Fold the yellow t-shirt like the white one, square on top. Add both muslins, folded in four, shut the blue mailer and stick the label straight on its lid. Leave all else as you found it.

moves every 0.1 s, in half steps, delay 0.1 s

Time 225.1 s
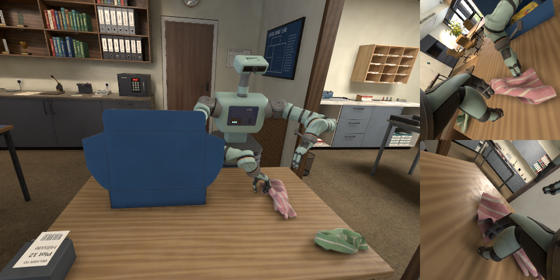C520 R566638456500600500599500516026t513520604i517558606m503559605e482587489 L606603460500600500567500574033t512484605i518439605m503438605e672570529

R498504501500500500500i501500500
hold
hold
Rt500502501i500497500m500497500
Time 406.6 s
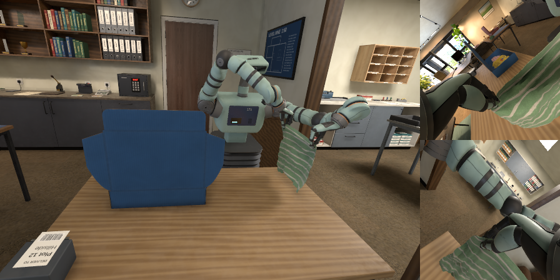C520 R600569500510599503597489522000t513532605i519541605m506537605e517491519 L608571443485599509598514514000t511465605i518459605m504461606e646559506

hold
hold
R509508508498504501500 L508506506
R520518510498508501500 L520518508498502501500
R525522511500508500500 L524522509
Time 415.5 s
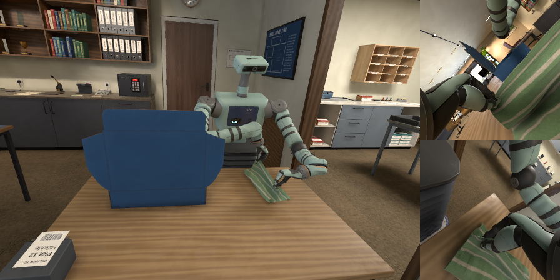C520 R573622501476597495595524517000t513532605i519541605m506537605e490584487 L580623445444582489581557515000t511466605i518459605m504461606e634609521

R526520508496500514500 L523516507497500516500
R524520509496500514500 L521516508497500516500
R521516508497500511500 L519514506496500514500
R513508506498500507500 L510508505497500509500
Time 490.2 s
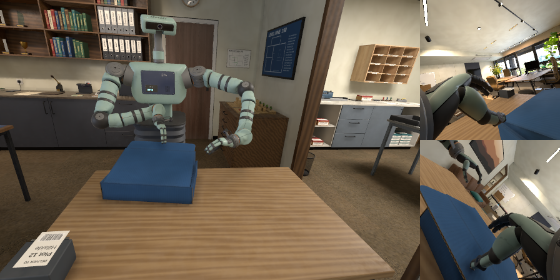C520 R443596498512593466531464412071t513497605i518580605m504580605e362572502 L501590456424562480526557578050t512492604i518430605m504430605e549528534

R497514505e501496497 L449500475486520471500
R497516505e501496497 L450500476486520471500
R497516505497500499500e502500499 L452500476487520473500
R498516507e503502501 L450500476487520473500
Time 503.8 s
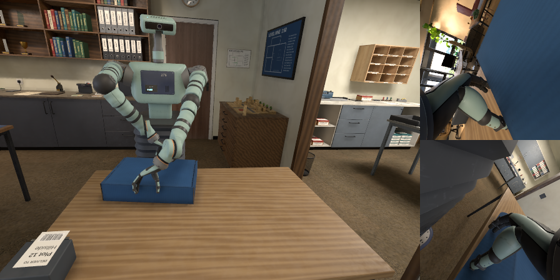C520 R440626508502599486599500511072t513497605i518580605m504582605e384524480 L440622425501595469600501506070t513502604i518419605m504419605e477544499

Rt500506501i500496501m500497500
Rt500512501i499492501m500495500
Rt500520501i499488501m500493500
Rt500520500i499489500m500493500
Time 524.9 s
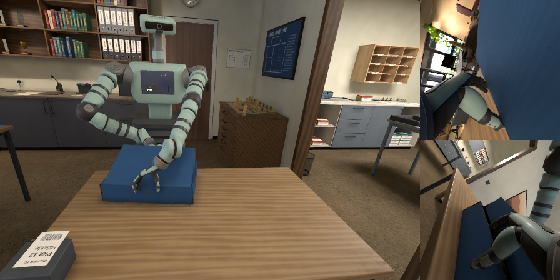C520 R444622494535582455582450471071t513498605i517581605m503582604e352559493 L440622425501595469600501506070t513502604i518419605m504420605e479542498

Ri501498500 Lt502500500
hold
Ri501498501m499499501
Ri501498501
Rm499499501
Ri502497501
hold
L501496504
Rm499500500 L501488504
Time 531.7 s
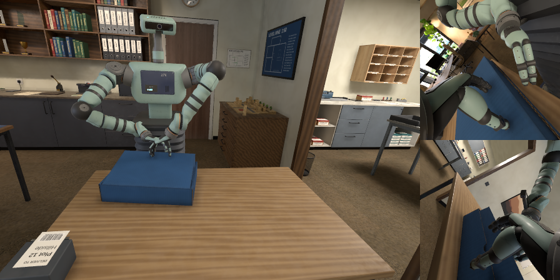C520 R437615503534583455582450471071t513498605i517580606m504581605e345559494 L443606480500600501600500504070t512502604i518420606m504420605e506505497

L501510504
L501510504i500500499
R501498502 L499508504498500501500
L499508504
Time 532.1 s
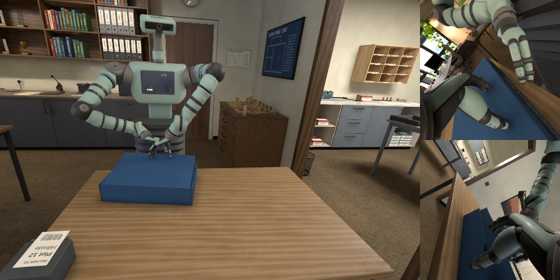C520 R437615503534583455582450471071t513498605i517580606m504581605e345559494 L443609480500600500600500503070t512502604i518420606m504420605e505507496

L501510504i500499500
L501510502
L499510503
L499510504
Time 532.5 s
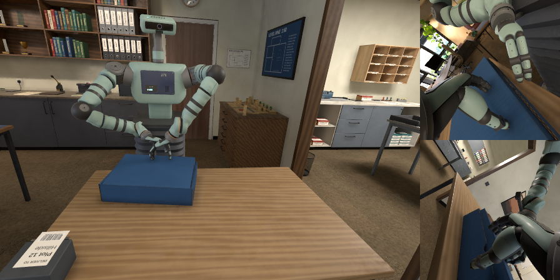C520 R437615503534583455582450471071t513498605i517580606m504581605e345559494 L443611480500600500600500503070t512502604i518420605m504419605e506509496

L499510504
L499508504
L499506503
L501506502
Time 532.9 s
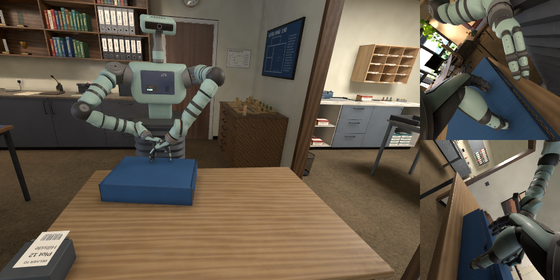C520 R437615503534583455582450471071t513498605i517580606m504581605e345559494 L443614481500600500600500503070t512502604i518419605m503420605e506511496

L501506502
L499506503
L499506503
L501506502
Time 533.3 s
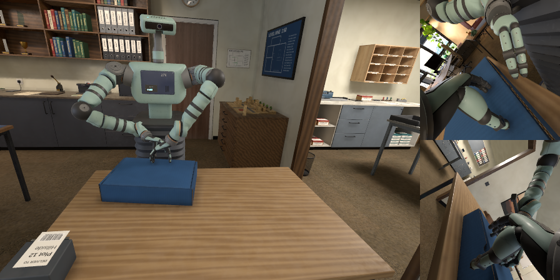C520 R437615503534583455582450471071t513498605i517580606m504581605e345559494 L443616481500600500600500503070t512502604i518419605m504420605e506513496

L501506502m500499501
L501506502
L501504502
hold
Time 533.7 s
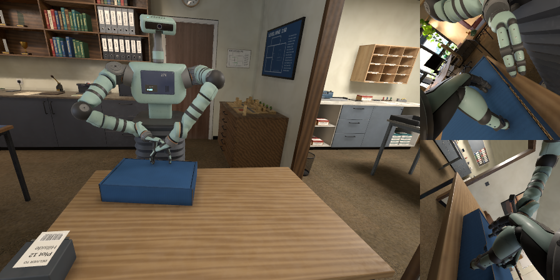C520 R437615503534583455582450471071t513498605i517580606m504581605e345559494 L443617481500600500600500503070t512502604i518419605m504420605e506515496

hold
L499502503
hold
L501504502
hold
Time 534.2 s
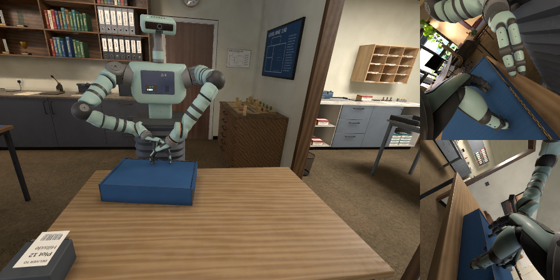C520 R437615503534583455582450471071t513498605i517580606m504581605e345559494 L443617481499600499600501503070t512502604i518419605m503420605e506515496

hold
hold
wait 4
R491488497503504501500t500495499i500505499m500504500 L501494502
R480478492509510501500t500492498i500509498m500509500 L501480502
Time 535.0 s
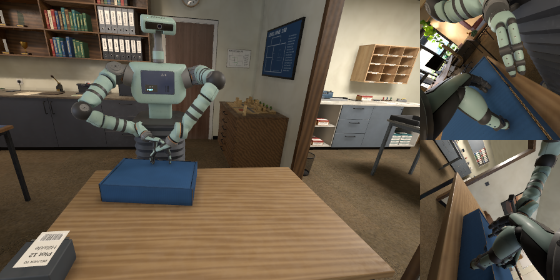C520 R437615503534583455582450470071t513498605i517580606m504581605e345559494 L443617481499600499600501503070t512502604i518419605m503419605e506515496

R470470487513516502500 L499464503
R461464483516520503500t500495499i500505499 L501454504m500501499
R458464482518522504500e464474499 L505452503500498500500
R458472482518524504500e466476501 L507456502501494502500
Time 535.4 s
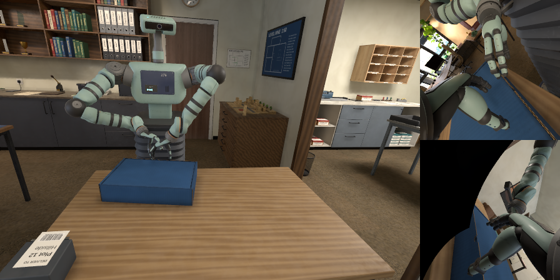C520 R429609499527588461578456455081t513490603i518589604m504590605e338555494 L443610481500600500600500503070t512502604i518419605m504419605e506509496

R458484482517524501500e463482508 L511460503499488504500
R458492480518522496500e459482511 L517462501498482507500
R456496481519522494500e458478514 L523464499499480509500
R454496482519522494500e457478516 L526464496499480509500
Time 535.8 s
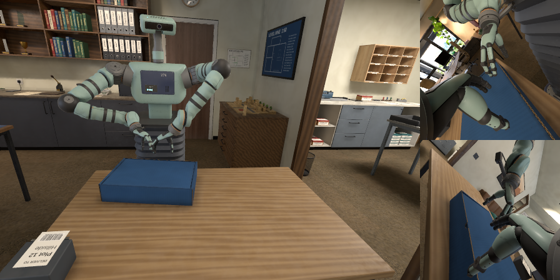C520 R420606495521593470568464436081t513489603i518589604m504590605e330551496 L446602481496600499599504514070t512502604i518419605m504420605e512502499

R451496480516522492500e458476518 L530466494497482509500
R452500482518522492500e458474518 L536470494497482509500
R452498482518522492500e461470517 L540470493499480509500
R452498482518522492500 L541472491499480509500
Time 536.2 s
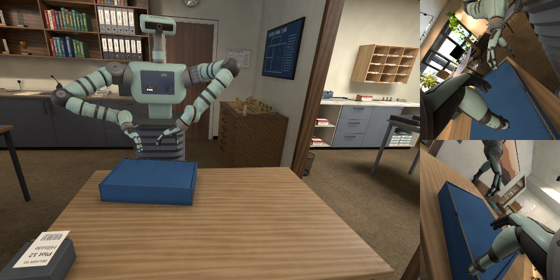C520 R409606491523595480554471421081t513489603i518589604m504590605e320545500 L453594479490599496595511528070t512502604i518419605m504420605e524501506

R454498482518522492500 L535480492498484507500
R455498479519522494500 L528486495499490504500
R455498479519522494500 L515492499
R457498478516522492500 L504496501500498500500
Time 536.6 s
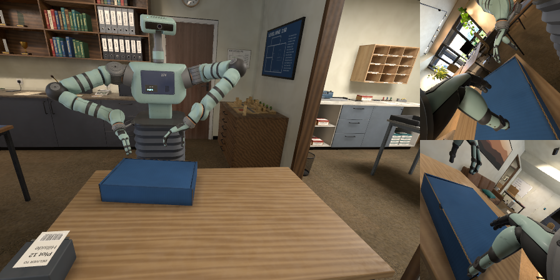C520 R399606487526596491539481410081t513489603i518589604m504590605e312538504 L460591477486599494591516538070t512502604i518419605m504420605e533500513

R461500477516522491500e481474513
R463504477515522489500e483476512
R464512474513522487500e484486516
R463520470510524486500
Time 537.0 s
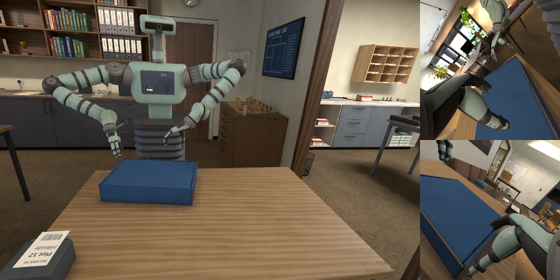C520 R391608481533595498522490403081t513489603i518589604m504590605e307532507 L460591477486599494591515538070t512502604i518419605m504420605e533500514

R464528468510524486500
R468536468510524484500 L499498503
R477540476508524485500
R488542483506522487500
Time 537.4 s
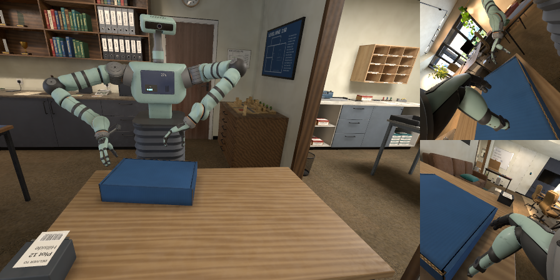C520 R384615474543590498503497400081t513489603i518589604m504590605e304534511 L460591477486599494591515538070t512502604i518419605m504420605e533500513

R503544491504512492500
R516544499501504497500e522540491
R520536502
R520526502
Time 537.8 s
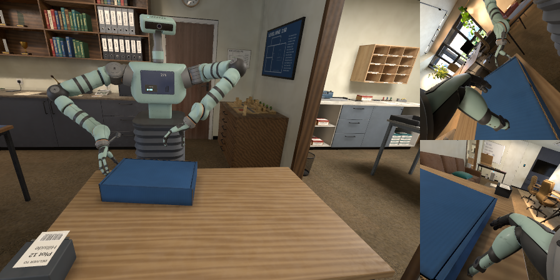C520 R385625472547588498495500400081t513489603i518589604m504590605e307542512 L460591477486599494591515538070t512502604i518419605m504420605e533500513

R512512504
R503502503
hold
hold
hold
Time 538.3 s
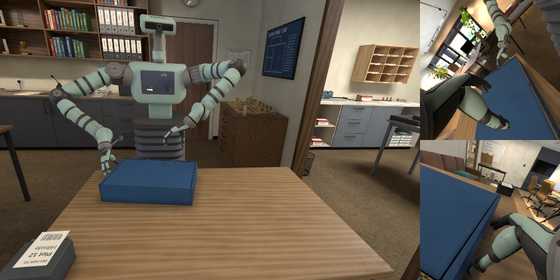C520 R387628472547588497495500400081t513489603i518589604m504590605e309546511 L460591477486599494591515538070t512502604i518419605m504420605e533500513

hold
L500498500
hold
L500498500
hold
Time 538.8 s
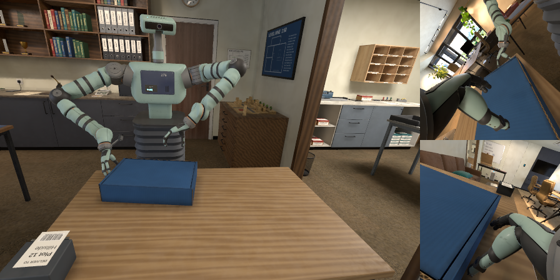C520 R387628472547588497495500400081t513489603i518589604m504590605e309546511 L460591477486599494591515538070t512502604i518419605m504420605e533500513

hold
R503496503
R507496502
R511496494500498500500
R513496487500496500500
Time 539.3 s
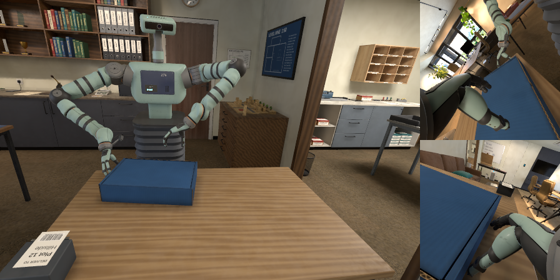C520 R388628472547588497495500400081t513489603i518589604m504590605e310546511 L460591476486599494591515538070t512502604i518419605m504420605e533501513

R512496485500494500500
R511498484500494500500i501500500
R511498484500494500500
R514496485500494500500
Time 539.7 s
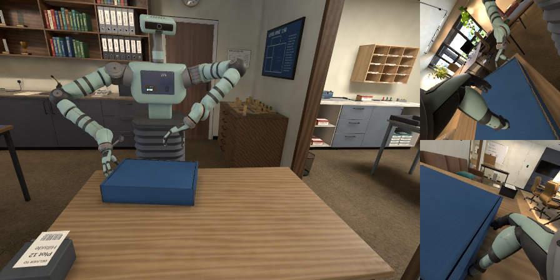C520 R390628469547588499499500400081t512489603i517589604m504590605e312546508 L460591476486599494591515538070t512502604i518419605m504420605e533500513

R514496485500494500500
R513498483500496500500i502501500
R513498483500496500500e516494480
R514496485500494500500
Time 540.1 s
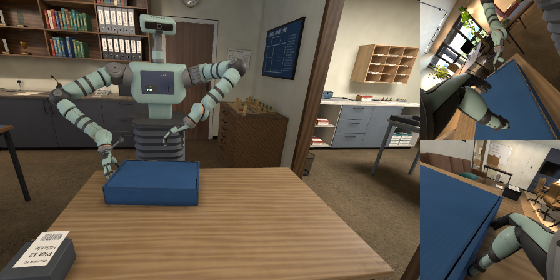C520 R393628465547588501503500400081t512489603i517589604m504590605e314546505 L460591476486599494591515538070t512502604i518419605m504420605e533500513

R514496485498494501500
R512496485498494501500i502500500
R508496491
R504496499
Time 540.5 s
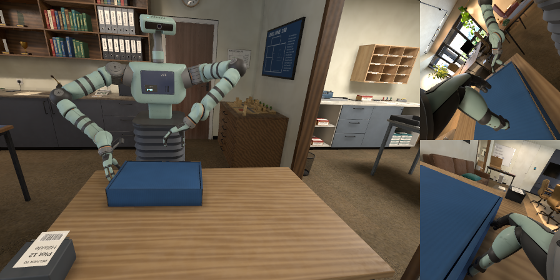C520 R396628461547588503507500400081t512489603i518589604m504590605e317545502 L460591476486599494591515538070t512502604i518419605m504420605e533500513

hold
hold
hold
R492490496497498503500t500505501i499491501m500494500
R482480491494498506500t500511501i499486501m500489500
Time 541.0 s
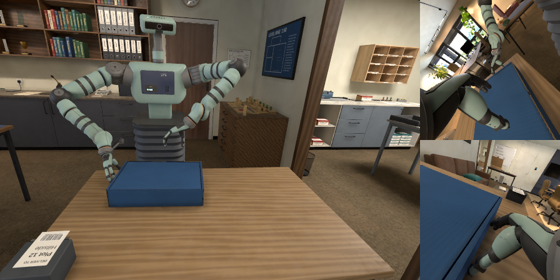C520 R396627461547588503507500400081t512490603i519589604m504590605e318545502 L460591476486599494591515538070t512502604i518419605m504420605e533500513

R476470485490500509500t500512501i499486501m500488500
R473464477487500511500t500513500i500488500m500488500
R478460471484498509500t500512500i500488500m500488500
R482458466484500509500t500512500i500490500m500488500
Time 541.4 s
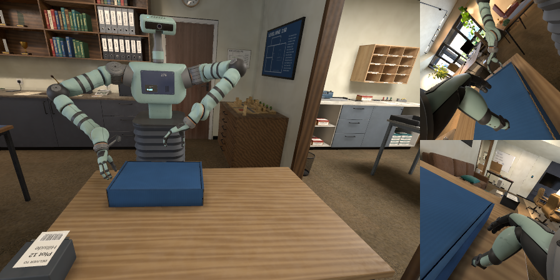C520 R390621456540591496508492401058t513504605i518572605m504576605e315540502 L460591476486599494591515538070t512502604i518419605m504420605e533500513

R489458461482500510500t500506500i500495500m500490500e501476489
R492458458482500508500t500504500i500497500m500495500e506476485
R494458456482500508500t500503500m500497500e504480488
R496460455482500510500i500497500
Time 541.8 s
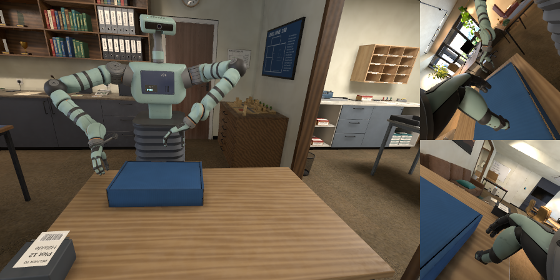C520 R388613446534592484509479403041t513512605i518564605m504565605e314534500 L460591476486599494591515538070t512502604i518419605m504420605e533501513

R497464453482500510500t501514498i500490498m500495499
R499468452482500508500t500502500i500499500m500499500
R499474452482500508500i500502500
R499480452482500508500
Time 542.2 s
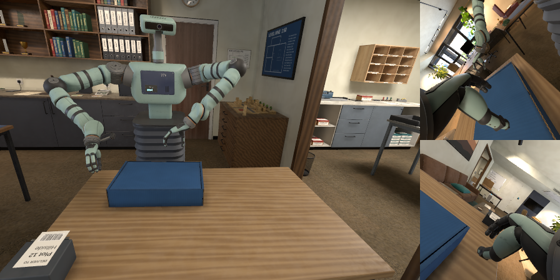C520 R387606435528592471511467406029t513519604i518559605m504562605e316532498 L460591476486599494591515538070t512502604i518419605m504420605e533500513

R501484451484502508500e522506484
R501488451483504506500e524508484
R501488451482506504500
R501490451482506504500
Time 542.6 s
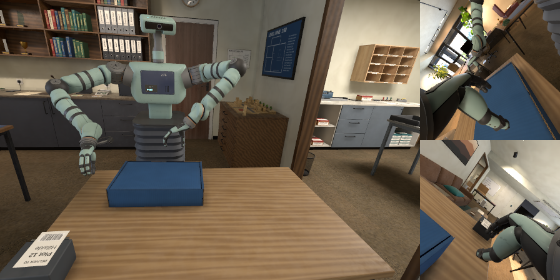C520 R387603423523588459512456411035t512516604i518563605m504563605e320533495 L460591476486599494591515538070t512502604i518419605m504420605e533500513

R500492449483506506500
R502492449483504506500
R503492446483504506500e535518484
R503492446482504504500e541518482
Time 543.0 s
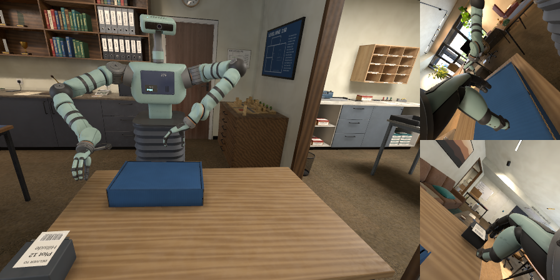C520 R387602411518583448511446417035t512516605i518563605m504563605e325538492 L460591476486599494591515538070t512502604i518419605m504420605e533500513

R505492446482506504500
R505494446483506506500
R505496446483504506500
R505496446483504506500
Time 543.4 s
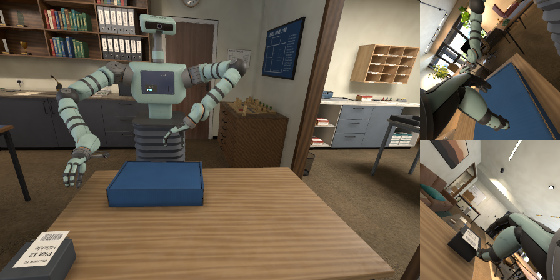C520 R388601398513577437510436424035t512516605i518563605m504563605e334542489 L460591476486599494591515538070t512502604i518419605m504420605e533500513

R506496456486504503500
R504496469490504501500
R501496485
hold
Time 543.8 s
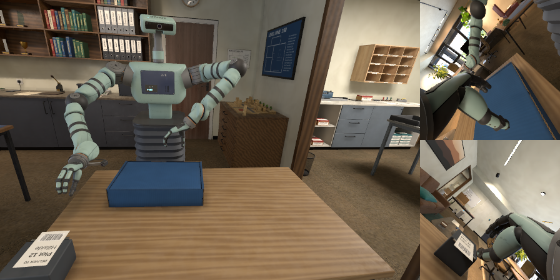C520 R389601388510571430509430429035t512516605i518563605m504563605e345547487 L460591476486599494591515538070t512502604i518419605m504420605e533500513

hold
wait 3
R501496502
Re502498493 Le500504500
L499496503
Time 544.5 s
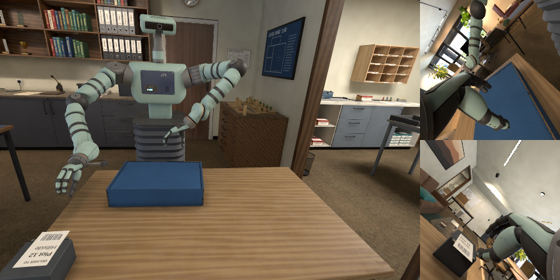C520 R389601388510571430509430430035t512516605i518563605m504563605e346548487 L460591476486599494591515538070t512502604i518419605m504420605e533500513

R499496503e492506494 Le501502502
Re485508494 Le501502502
Re483512493 Le501504502
R501492502e482508491 Le499500504
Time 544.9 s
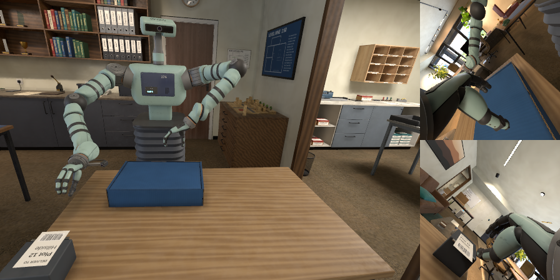C520 R389601388510571430509430430035t512516605i518563605m504563605e344548486 L460591477486599494591516538070t512502604i518419605m504420605e533501514

R501492502e482510491 L501494502e499502504
Re482514491 Le499502504
Re482514491 Le497502505
Re482516491 Le497502505
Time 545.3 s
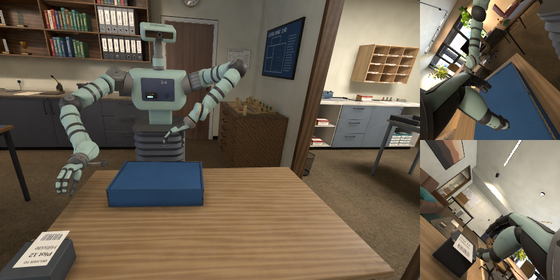C520 R389600388510571430509429430035t512516605i518563605m504563605e339550485 L460591476486599494591516538070t512502604i518419605m504420605e533501515

Re482516491 Le496502506
Re482516491 Le494500506
Re484516490 Le494502508
Re484516490 Le494504508
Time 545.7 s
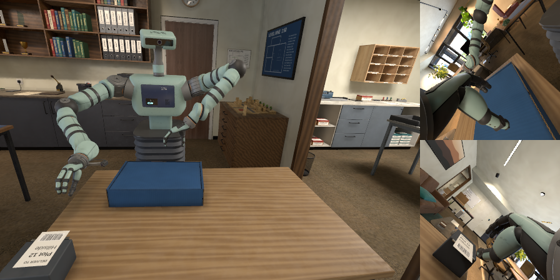C520 R389600388510571430509430430035t512516605i518563605m504563605e334554483 L460591476486599494591516538070t512502604i518419605m504420605e532501516

Re484516490 Le494504508
Re484518490 L499496503e493504511
R501494502e486518490 Le493506511
Re486520490 Le494506513
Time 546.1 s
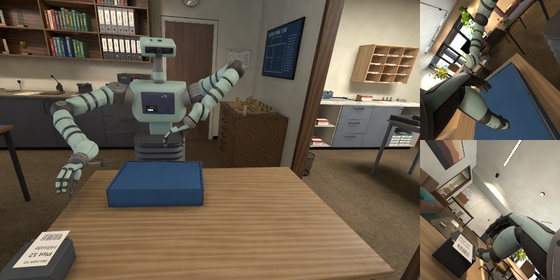C520 R389600388510571430509430430035t512516605i518563605m504563605e330557481 L460591476486599493591516538070t512502604i518419605m504420605e532502519

Re486520490 Le492506513
R501496502e488520489 Le492508515
Re488520489 Le492510515
Re489520491 Le490512516
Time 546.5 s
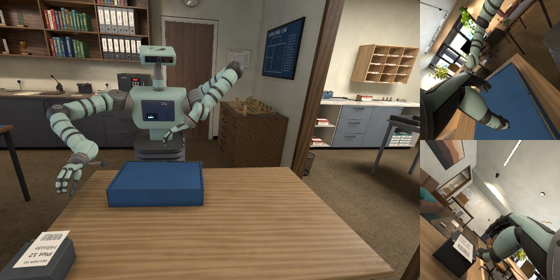C520 R389600388510571430509429430035t512516605i518563605m504563605e327561479 L460591476486599494591516538070t512502604i518419605m504420605e530504522

R501498502e491518492 L501498502e494512513
Re496514493 Le501516508
Re496512495 Le506518506
R501498504e498512494 L499500504e507520502
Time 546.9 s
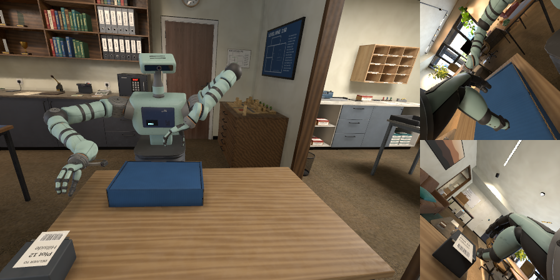C520 R389600388510571430509429430035t512516605i518563605m504563605e324565478 L460591476486599494591516538070t512502604i518419605m504420605e530506526

Re499510496 Le504516501
R501500502 L500500500
hold
hold
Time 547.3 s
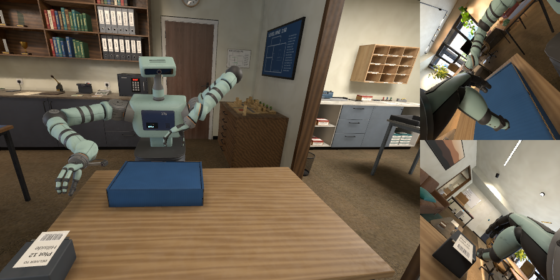C520 R389600388510571430509429430035t512516605i518563605m504563605e323566477 L460591476486599494591515538070t512502604i518419605m504420605e531509528

hold
hold
hold
R500508494496500501500
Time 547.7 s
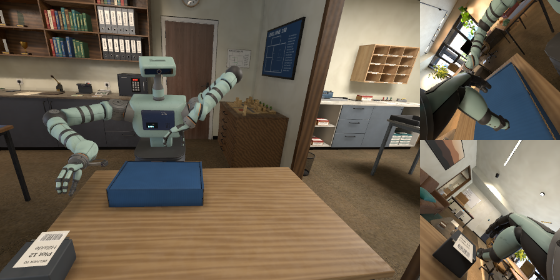C520 R389600388510571430509429430035t512516605i518563605m504563605e323566477 L460591476486599494591515538070t512502604i518419605m504420605e531509528

R497518486492500501500
R498528480487500498500
R498536473482500497500
R499540471480500498500
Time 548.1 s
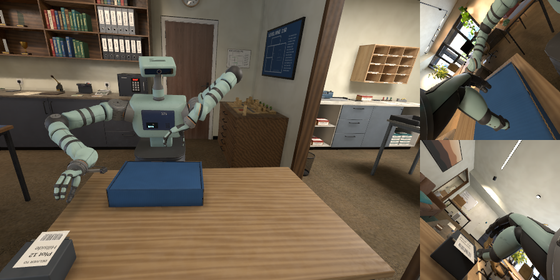C520 R389605384510565425509424435035t512516605i518563605m504563605e325571476 L460591476486599494591515538070t512502604i518419605m504420605e531509528

R499538473483500499500
R499530479485500499500
R499522485489500499500e523526492
R500510494
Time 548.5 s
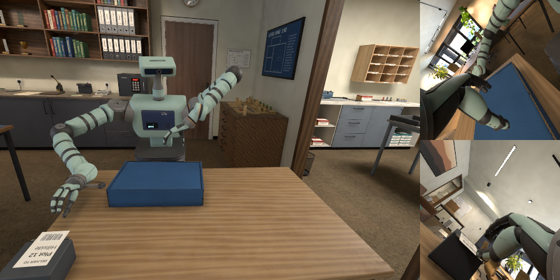C520 R389613378511556418508417445035t512516605i518563605m504563605e330582475 L460591476486599494591515538070t512502604i518419605m504420605e530509528

R500500500497500499500
hold
hold
R501510496496500499500t500503500i500497500m500497500
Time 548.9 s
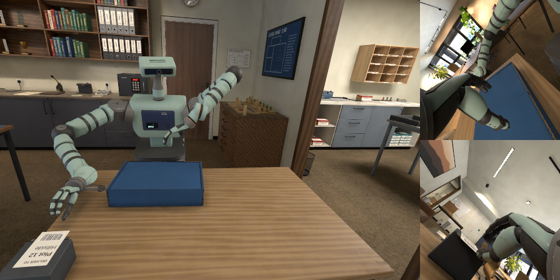C520 R389614377511554417507416446035t512516605i518563605m504563605e331583475 L460591476486599494591515538070t512502604i518419605m504420605e531509528

R501522489489500499500t500505500m500499500
R500526487487502498500t501517496i500489498m500495499 L501498502
R500522487487502498500t500502500i500498500m500499500
R501516485491500499500t501513497i500491498m500494499
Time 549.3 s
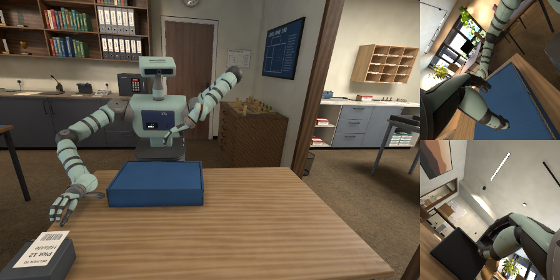C520 R389618374511548413506412452022t513525603i518557604m504560605e335588474 L460591476486599494591515538070t512502604i518419605m504420605e531509528

R502506480496500499500t500493502i500504501m500500501
R503504478t500494501
R504504480498500501500
R503500489
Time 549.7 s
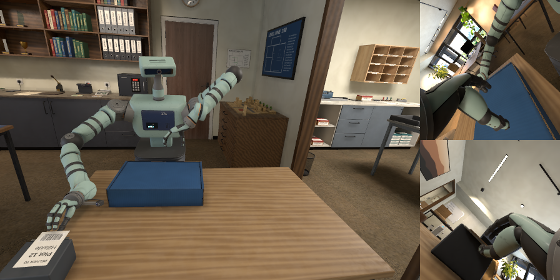C520 R389621369512545411506411455025t513522604i518558605m504559605e341592473 L460591476486599494591515538070t512502604i518419605m504420605e531509528

hold
R499496503
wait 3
Rt500505500i500495500m500494500
hold
